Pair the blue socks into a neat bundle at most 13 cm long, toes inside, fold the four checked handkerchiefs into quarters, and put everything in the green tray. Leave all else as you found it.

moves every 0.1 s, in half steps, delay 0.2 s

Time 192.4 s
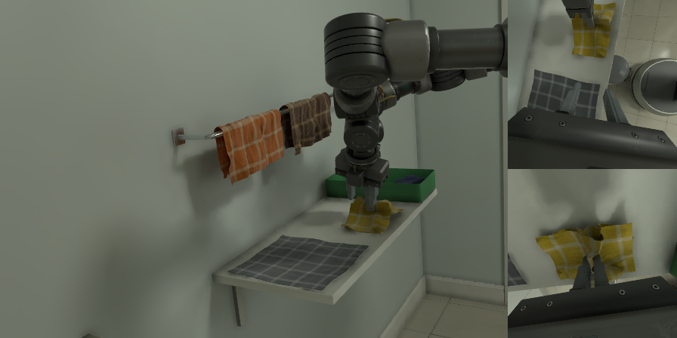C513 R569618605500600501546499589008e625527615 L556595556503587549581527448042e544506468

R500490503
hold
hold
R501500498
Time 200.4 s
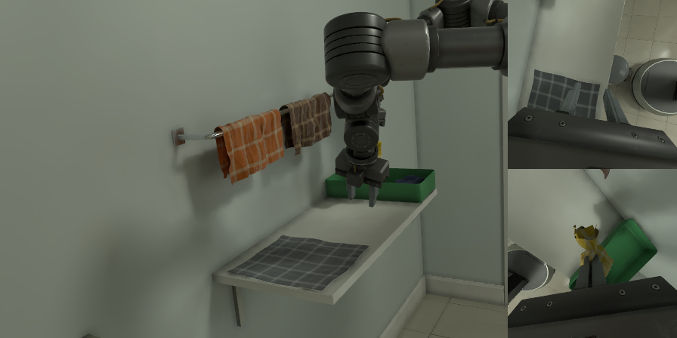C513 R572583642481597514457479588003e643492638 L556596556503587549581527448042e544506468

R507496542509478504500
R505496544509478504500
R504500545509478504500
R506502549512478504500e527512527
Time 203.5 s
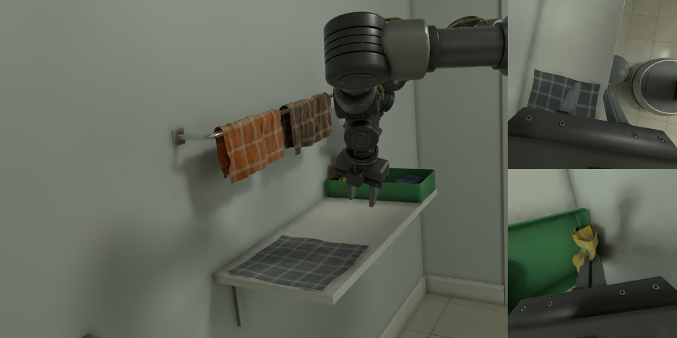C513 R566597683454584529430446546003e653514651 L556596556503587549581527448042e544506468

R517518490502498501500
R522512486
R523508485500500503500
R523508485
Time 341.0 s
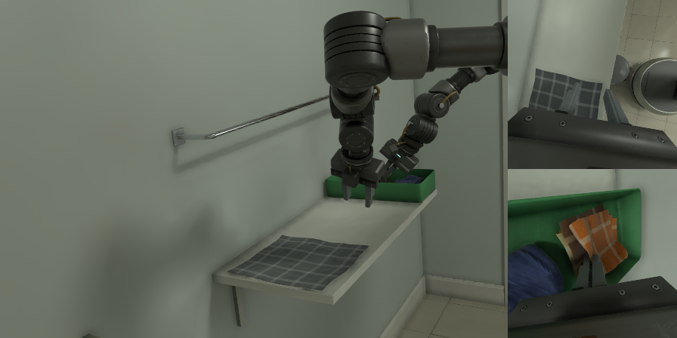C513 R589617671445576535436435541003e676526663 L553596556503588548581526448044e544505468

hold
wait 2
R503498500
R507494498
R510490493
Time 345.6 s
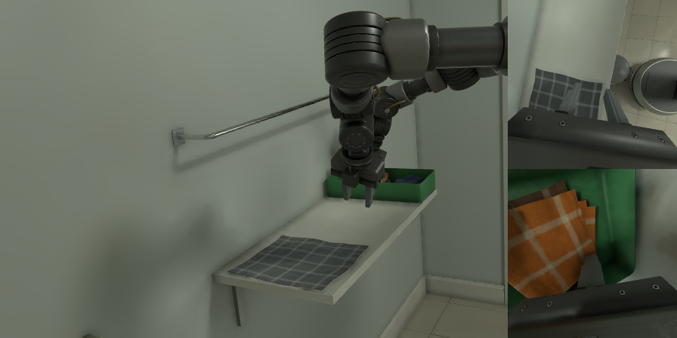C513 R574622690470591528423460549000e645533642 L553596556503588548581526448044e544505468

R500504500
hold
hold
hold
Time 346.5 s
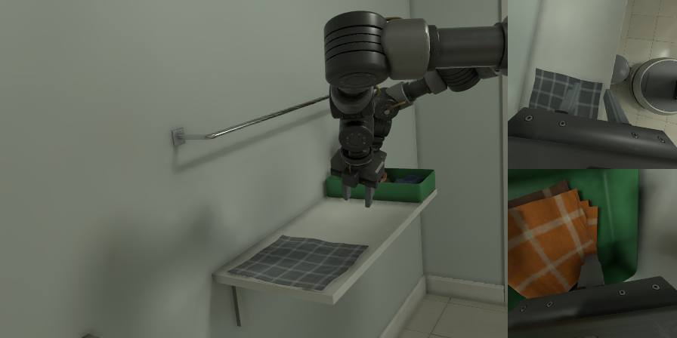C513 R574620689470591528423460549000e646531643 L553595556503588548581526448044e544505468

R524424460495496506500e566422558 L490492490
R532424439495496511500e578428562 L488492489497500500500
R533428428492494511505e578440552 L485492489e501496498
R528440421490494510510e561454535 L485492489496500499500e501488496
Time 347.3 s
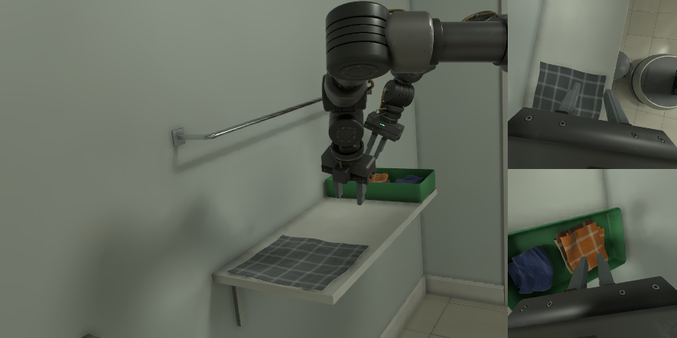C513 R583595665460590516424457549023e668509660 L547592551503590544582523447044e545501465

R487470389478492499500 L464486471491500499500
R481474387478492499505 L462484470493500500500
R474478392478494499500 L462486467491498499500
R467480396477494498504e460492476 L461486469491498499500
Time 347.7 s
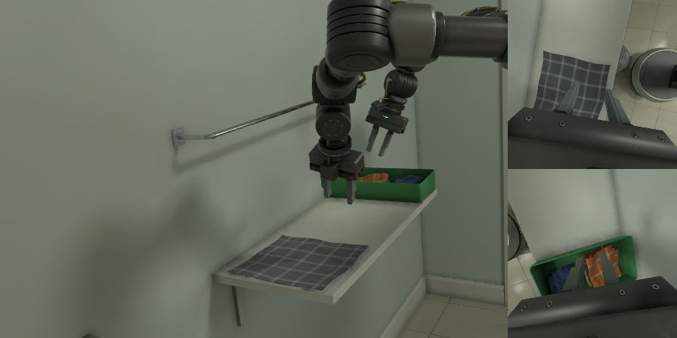C513 R581588643460592501421465551034e665506659 L540589546504592539582519446047e546498463

R459486403480494497500 L463486473491498499500
R453488411482496497500 L464490474491500499500
R450490412482496497500 L465490477491500499500
R448490415481498499503 L465490477491500499500
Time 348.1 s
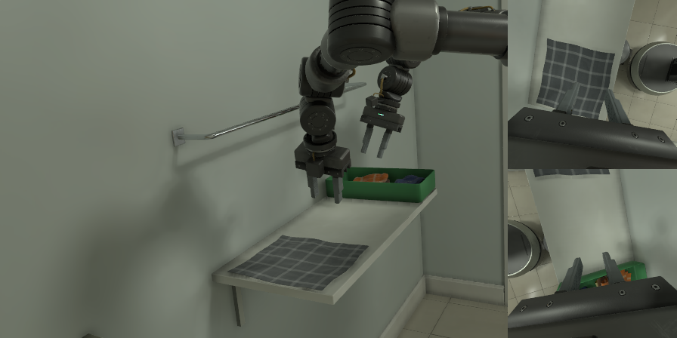C513 R573585623462591486419474552038e656506653 L532586539505594533583515446047e546495462

R446490414481498499500 L465490477491498499500
R446488414482498497500 L466490478491498499500
R446490414482498497500e446504448 L465492480491500499500
R445490413482498497505 L463492480491500499503
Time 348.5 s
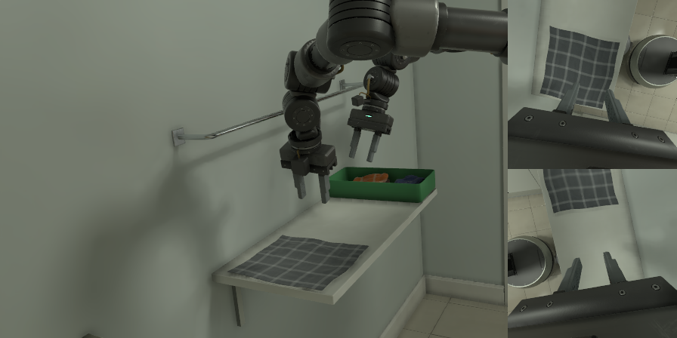C513 R562583605464590474418483554041e644508644 L525584535506596527584510446047e546493463

R444492414484498498500 L463492480491500499500e499502519
R440492412483498500500 L464492481491500499500e497510518
R439494414481498499500 L464494481492500497500
R439496414482498497503 L464494481492498497500
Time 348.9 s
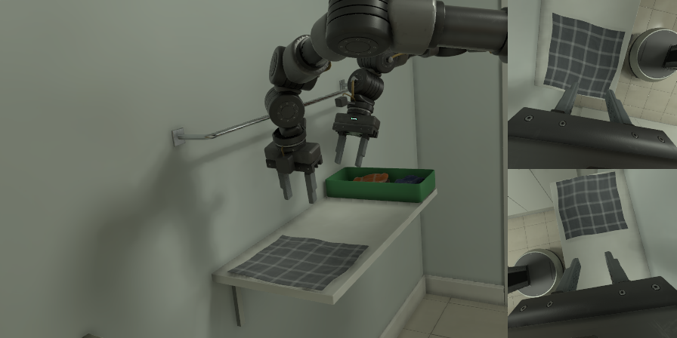C513 R551581588466586463417491554046e633510631 L517583531507597522584506445050e546494467

R445496423485500497500 L467494484491498499500
R453496436488500499500 L474494488493500500500
R464498454490500500500 L480496490496500499500
R475498470 L486496495496500499500
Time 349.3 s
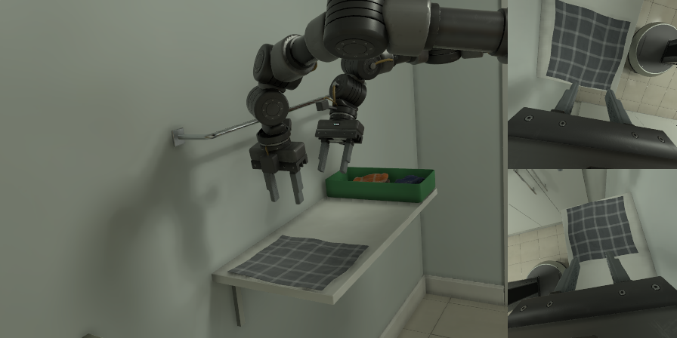C513 R539581572469582453416499554049e623513614 L510582527509598517584501446050e546494472

R486498485497500500500
hold
hold
hold
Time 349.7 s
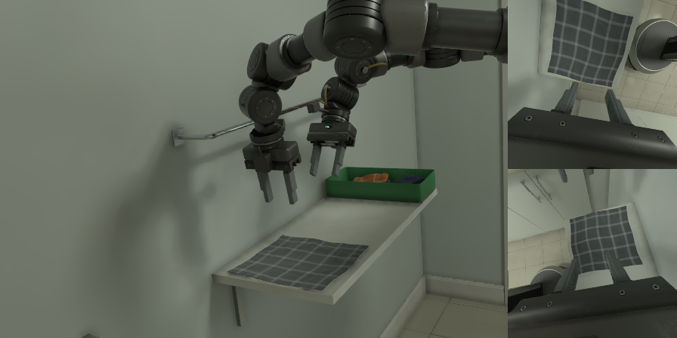C513 R535580567469581450416501554049e621514607 L509581527510598515584500446050e547494475

R503504500 L500504500
R501514498e502512504 L500514500e498520496
R500528500e500528503 L500528500e498534496
R499542502e500542500 L501544498e500544497
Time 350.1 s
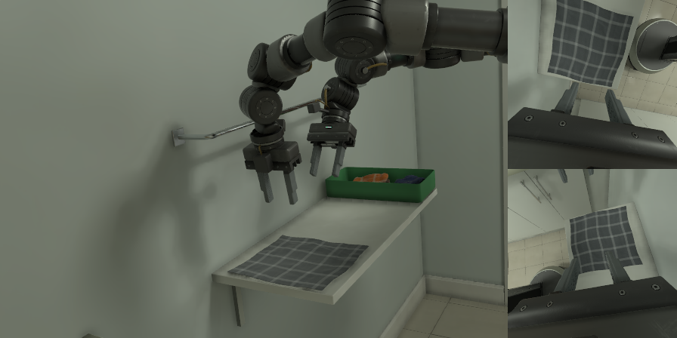C513 R536582567468581450416500554049e621515608 L509582527509598515584500446050e547495475

R499552502e500550500 L500554500e498550499
R500556500e500552500 L500556500e498554499
R500552500e500550500 L500552500e500550500
R500548500e500550500 L500548500e500548500
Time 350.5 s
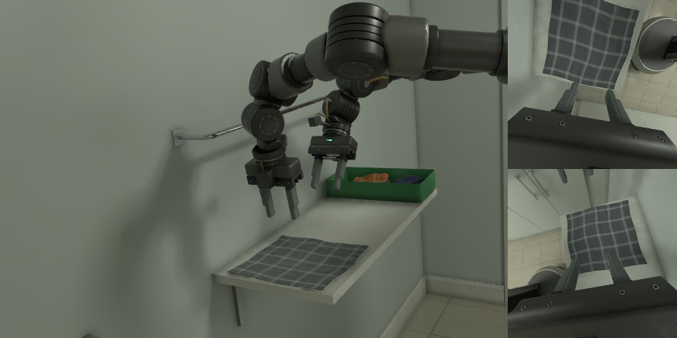C513 R535592567468581450416500554049e621524608 L509593526509598515584500446050e546505475

R502546501e500548500 L502546501e500548500
R502542501e500544500 L502542501e498544499
R500536500e500536500 L500534500e501536498
R501540498e500540500 L500540500e501540498
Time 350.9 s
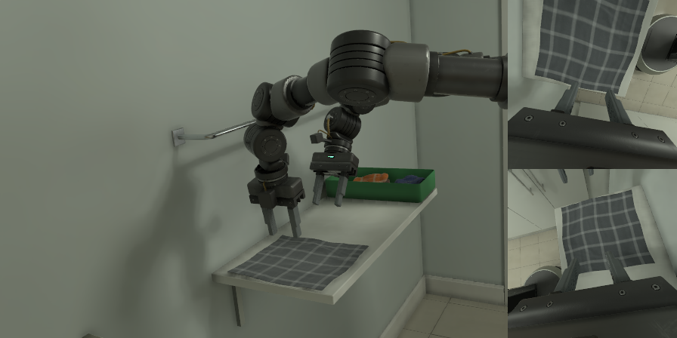C513 R536601567469581450416500554049e621532607 L509602527509598515584500446050e546513475

R501542498e500544500 L500542500e501542498
R500534500e500540503 L500536500e501540498
R500520500e500524503 L500520500e501524498
R502506501
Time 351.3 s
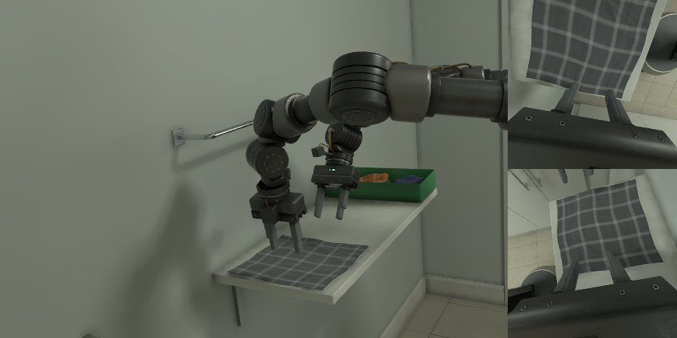C513 R536610567469581450416500554049e621542608 L508611527509598515584500446050e546523475

hold
hold
hold
hold
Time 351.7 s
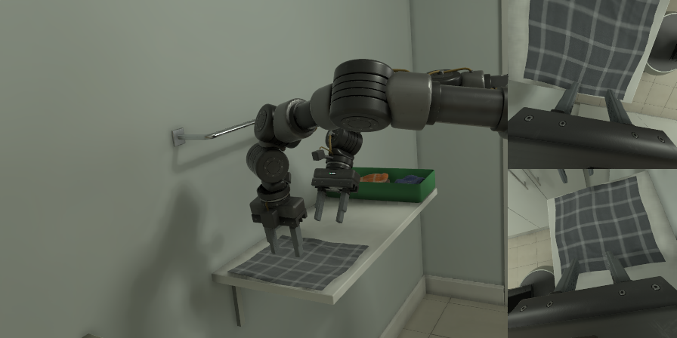C513 R536610567468581450416500554049e621543608 L509611526509598515584500446050e546524475

R496506502 L496504502
R493510502 L492508504
R488516503 L485516507e497526518
R484522505 L481522506e496534522
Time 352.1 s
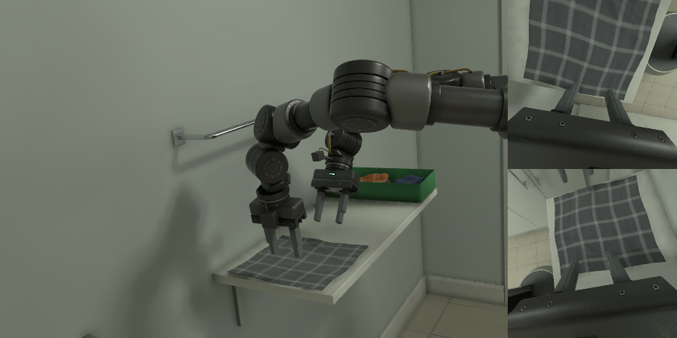C513 R535611568468581450416500554049e620544606 L508612527509598515584500446050e546525476

R480528507 L478526506e498530526
R481532506 L480530507
R484534505 L482532507
R485532507e494528468 L486532505
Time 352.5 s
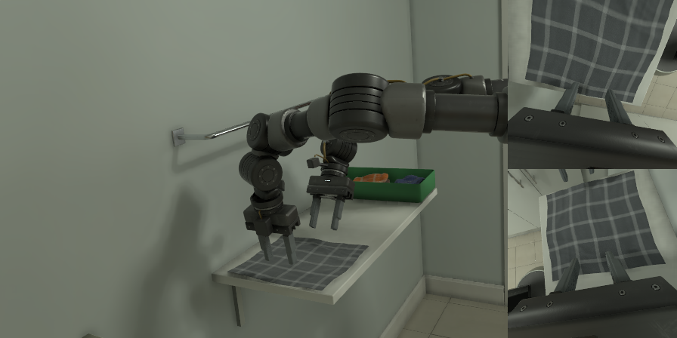C513 R531617569469581450416501554049e618548598 L504617528510598515584500446050e546531481

R488530506 L489530505
R494526505 L490526503
R494520501 L495520504
R496514502e501512498 L497514500
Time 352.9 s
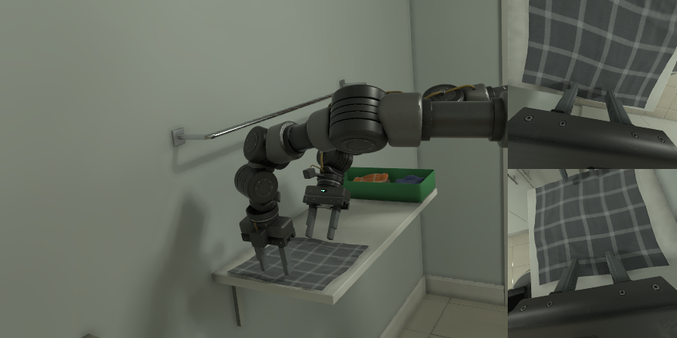C513 R529623570469581450416501554049e617554592 L501624529510598515584500446050e546536486

R500506500e501502506
hold
R500500500 L500500500
hold
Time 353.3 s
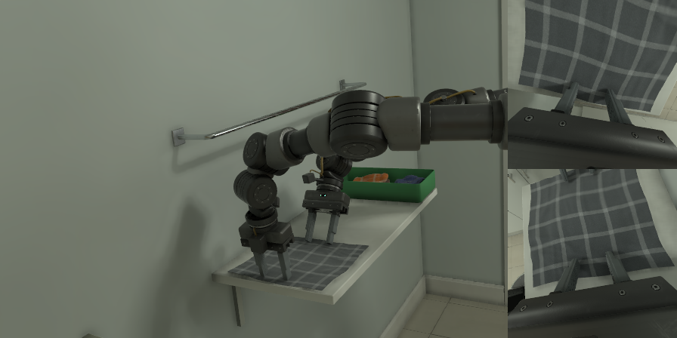C513 R529625570469581450416500554049e617555591 L501625529509598515584500446050e546538487

hold
hold
R500500500 L502502501
R500502500
R501506498 L500504500
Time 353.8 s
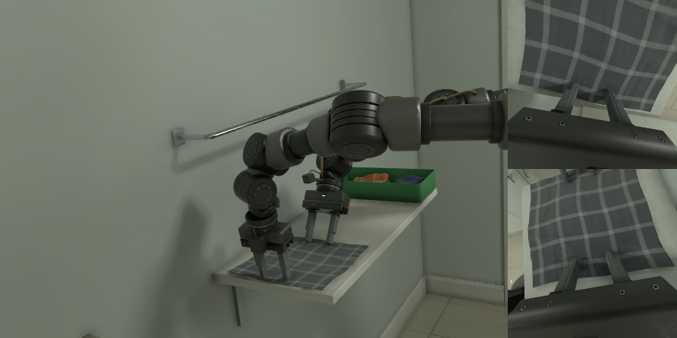C513 R528625570469581450416500554049e617556591 L501626529509598515584500446050e546538487

R500508497 L498504499
R500508497 L500504497
L498506499
R501508498500500500490 L498506499500500500490
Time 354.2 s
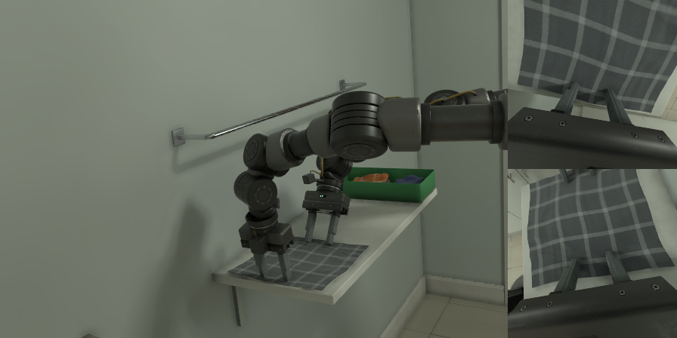C513 R528625570468581450416500554049e617557590 L501626529509598515584500446050e546538487

hold
hold
hold
hold
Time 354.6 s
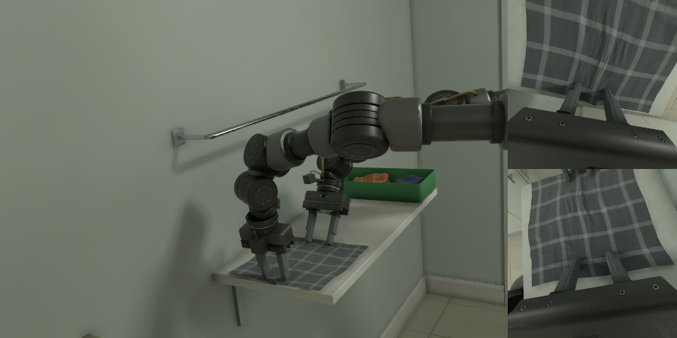C513 R529625570468581450416500554041e617556591 L501626529509598515584500446040e546539487

hold
R497508500500500500490 L498506499500500500490
hold
hold
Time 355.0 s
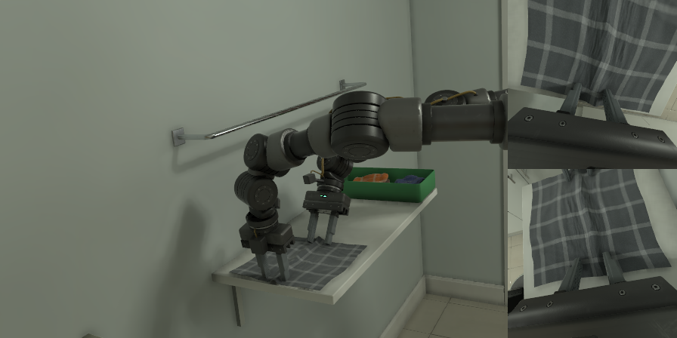C513 R529625570468581450416500554039e617556591 L501626529509598515584500446040e546539487

R500508500501500498500 L499508502
R500508500501500498490 L499508502500500500490
hold
L498506499500500500497
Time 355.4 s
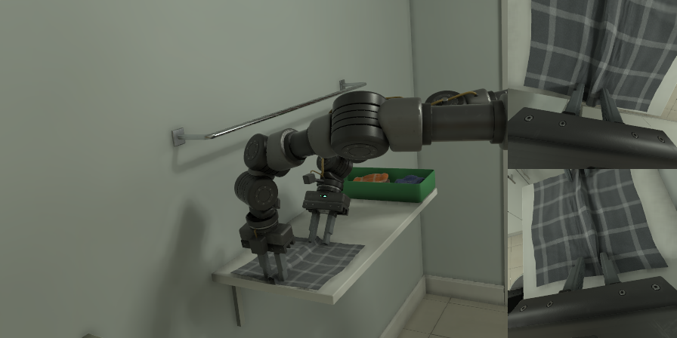C513 R528625570468580450416500554029e617557590 L501626529509598515584501446030e546539486

R500510500
hold
R500508500
R500508500501500498490 L497508500500500497491
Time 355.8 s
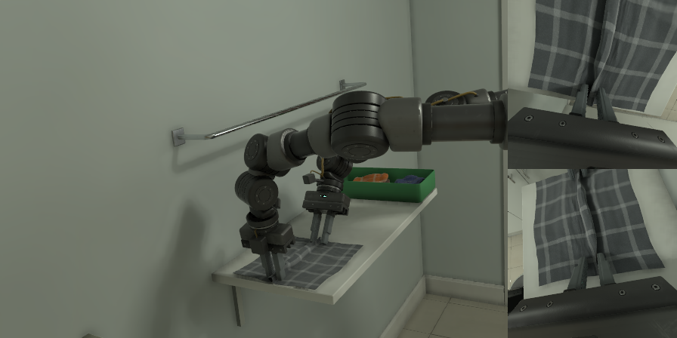C513 R528625570468581450416500554020e617557590 L501626529509598515584501446018e546538486

hold
hold
L500506500
R500510500
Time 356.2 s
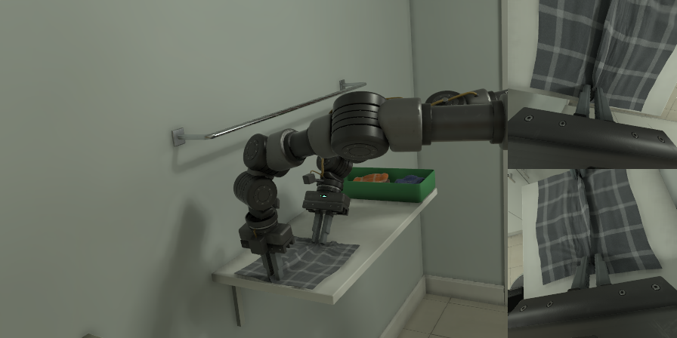C513 R528625570468581450416500554010e617557590 L501626529510598515584500446010e546539487

hold
R500510500500500500495 L498506499500500500495
R499508502500500500495 L498508499500500500495
L500508500500500500495
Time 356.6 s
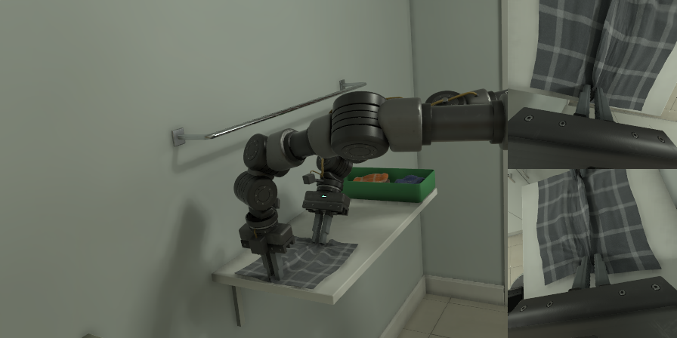C513 R528625570468581450416500554002e617557590 L501626529509598515584500446010e546539487

L497508500
R502510501
hold
L498506499
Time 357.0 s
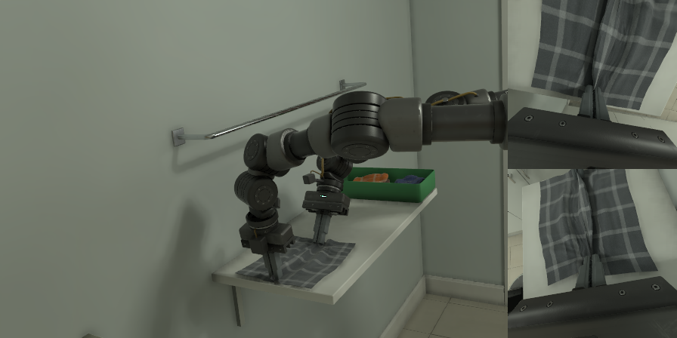C513 R528625570468580450416499554002e617557590 L501626529509598515584500446002e546539487

hold
hold
L498508499
R500508503
L498506499
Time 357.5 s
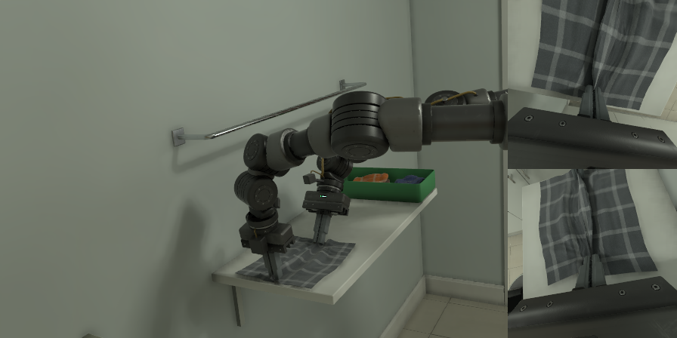C513 R528625570468580450416499554002e617557590 L501626529509598515584500446002e546539486

R502510501
hold
hold
L498508499
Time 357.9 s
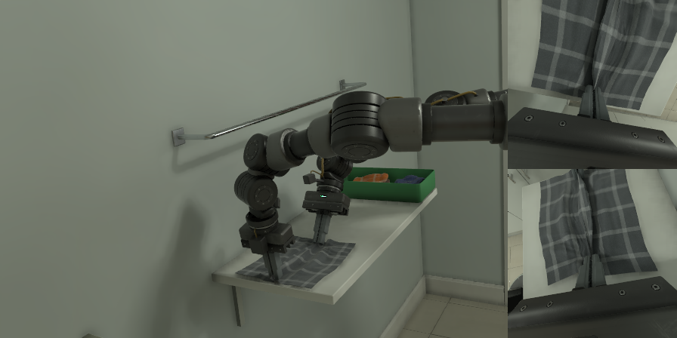C513 R528625570468580450416499554002e617557590 L501626529509598515584501446002e546538486

R500508503
hold
R502510501
L498506499
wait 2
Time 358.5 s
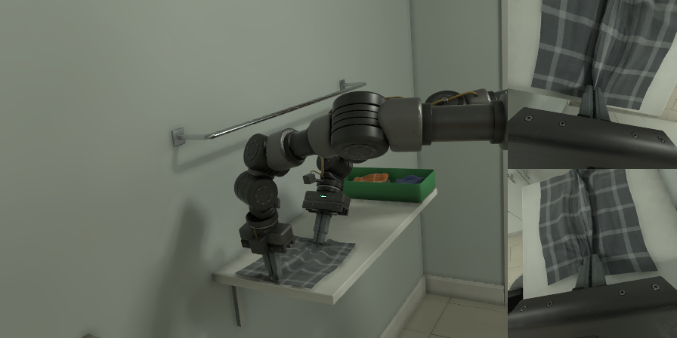C513 R528625570468580450416499554002e617557590 L501626529509598515584501446002e546539486

hold
R500508503 L497508500
hold
L498506499
R502510501
hold
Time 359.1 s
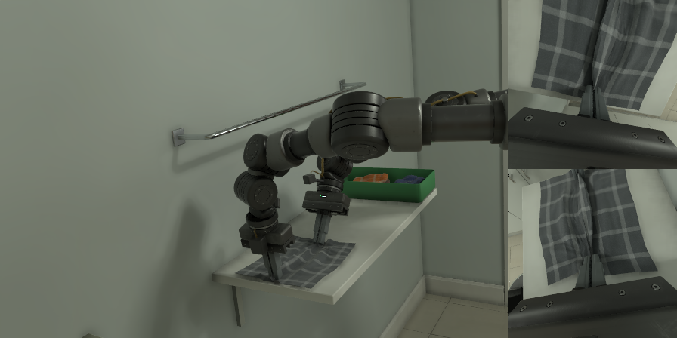C513 R528625570468580450416499553002e617557590 L501626529509598515584500446002e546539487

L498508499
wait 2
L498506499
hold
L498508499
R500508503
hold
R502510501 L498506499
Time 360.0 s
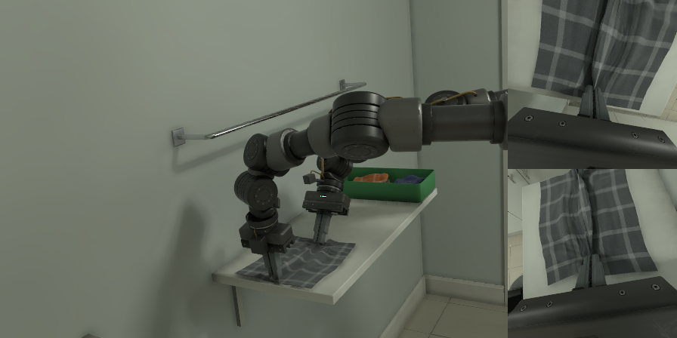C513 R528625570468580450416499554002e617557590 L501626529509598515584501446002e546539486

hold
hold
L498508499
R500508503
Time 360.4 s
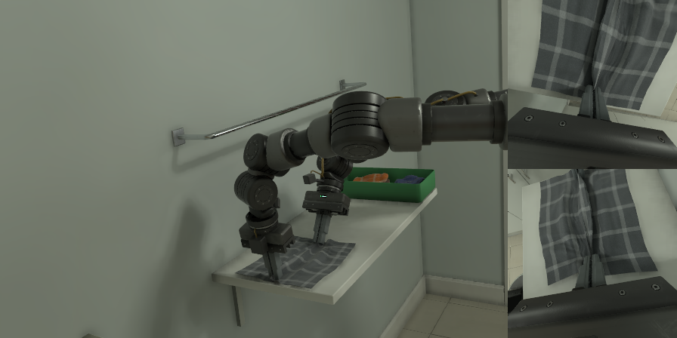C513 R528625570468580450416499554002e617557590 L501626529509598515584501446002e546539486

hold
R502510501 L498506499
hold
hold
L498508499
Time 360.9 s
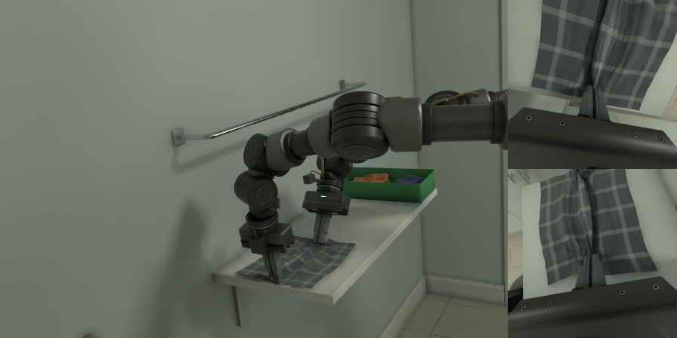C513 R528625570468580450416499553002e617557590 L501626529509598515584501446002e546539486

hold
R500508503 L498506499
hold
R502510501
L498508499
hold
